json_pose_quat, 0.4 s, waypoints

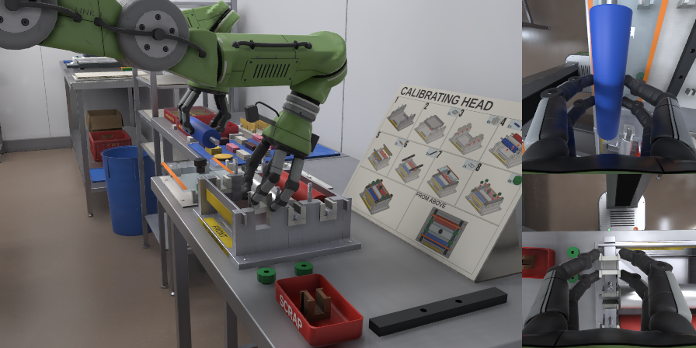R 425 -125 98, -44 0 -90, 0 100 0, 25, tips 18 -19 146, 18 22 146, -18 21 146, -18 -20 146. L 438 285 142, -21 1 -98, 98 0 -21, 36, tips 19 26 146, 18 -26 146, -18 -26 146, -18 26 145. Base. Camera 98 -925 381, 36 89 -27, 93 -38 0
{"right": {"position": [0.425, -0.125, 0.098], "rotation": [0.226, 0.001, -0.974, 0.000], "gripper": 0.025, "thumb": [0.018, -0.019, 0.146], "index": [0.018, 0.022, 0.146], "middle": [-0.018, 0.021, 0.146], "ring": [-0.018, -0.020, 0.146]}, "left": {"position": [0.438, 0.285, 0.142], "rotation": [0.076, -0.705, -0.701, 0.073], "gripper": 0.036, "thumb": [0.019, 0.026, 0.146], "index": [0.018, -0.026, 0.146], "middle": [-0.018, -0.026, 0.146], "ring": [-0.018, 0.026, 0.145]}, "base": [0.000, 0.000, 0.000]}

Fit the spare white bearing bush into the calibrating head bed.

{"right": {"position": [0.426, -0.126, 0.096], "rotation": [0.260, 0.001, -0.966, 0.000], "gripper": 0.010, "thumb": [0.018, -0.008, 0.142], "index": [0.018, 0.006, 0.142], "middle": [-0.018, 0.008, 0.142], "ring": [-0.018, -0.008, 0.142]}, "left": {"position": [0.438, 0.285, 0.143], "gripper": 0.021, "thumb": [0.019, -0.008, 0.130], "index": [0.016, 0.023, 0.116], "middle": [-0.020, 0.023, 0.116], "ring": [-0.020, -0.022, 0.116]}}
